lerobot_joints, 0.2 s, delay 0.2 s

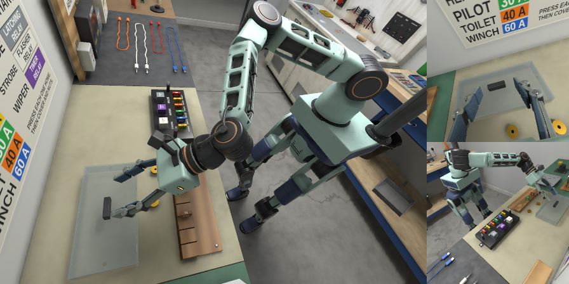R joints 34 79 76 98 -133 66 -90, 749 71 982, 75 -13 -64, -18 -98 -1, 74. Torso joints 414. Base. Camera 722 289 1445, -40 -50 -77, -90 38 21
{"j1.pos": 34.3, "j2.pos": 79.4, "j3.pos": 76.2, "j4.pos": 97.7, "j5.pos": -133.4, "j6.pos": 65.8, "j7.pos": -90.1, "grip.pos": 54, "t1.pos": 413.8, "forward.pos": 0.0, "left.pos": 0.0, "turn_left.pos": 0.0}

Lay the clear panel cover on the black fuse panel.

{"j1.pos": 33.0, "j2.pos": 80.0, "j3.pos": 75.4, "j4.pos": 95.5, "j5.pos": -134.0, "j6.pos": 64.7, "j7.pos": -90.1, "grip.pos": 54, "t1.pos": 413.8, "forward.pos": -0.1, "left.pos": 0.0, "turn_left.pos": 0.0}
